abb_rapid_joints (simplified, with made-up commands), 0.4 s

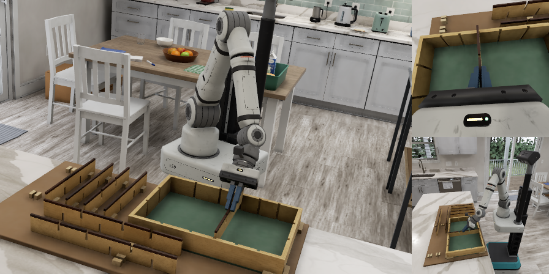R joints -50 22 125 86 -25 126, 476 353 102, 67 13 -73, 20 -98 0, 5. Torso joints 539. Base. Camera 1666 880 835, -82 -44 -38, -50 86 11
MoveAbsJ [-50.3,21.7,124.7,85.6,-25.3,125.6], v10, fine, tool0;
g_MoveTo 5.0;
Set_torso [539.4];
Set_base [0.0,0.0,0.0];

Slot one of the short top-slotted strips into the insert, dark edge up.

MoveAbsJ [-50.3,24.4,125.2,78.8,-25.7,133.2], v80, fine, tool0;
g_MoveTo 0.6;
